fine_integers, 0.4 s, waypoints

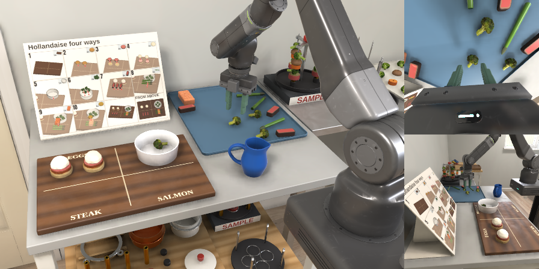R 623 50 67, 0 0 -100, -78 -62 0, 43. Base. Camera -384 551 696, 78 -30 -55, -34 -94 3
62283,4970,6719,-28278,13660,93,4296,0,0,0

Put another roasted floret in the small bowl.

62461,4506,5770,-28299,13668,17,4296,-15,-20,-2
